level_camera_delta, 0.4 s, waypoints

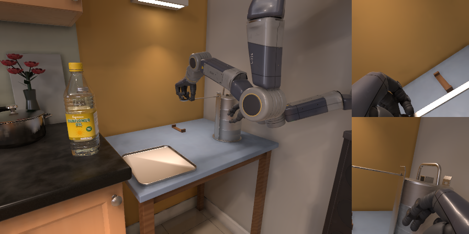R 262 246 909, -48 65 59, 14 -61 78, 25, tips 15 26 124, 23 67 125, 6 67 125, -10 40 66, -21 39 59. L 58 166 924, 4 97 25, 48 20 -85, 0, tips 18 -34 107, 19 -54 108, 6 -34 76, -11 -52 103, -18 -32 68. Base. Camera 403, 0 26 97, 100 0 0

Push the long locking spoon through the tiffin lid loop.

R500500500500500500501t500500500i500501501m500500500r500500499l500500500 L596499558501500501500t499499498i500503498m500500500r500500500l500500500
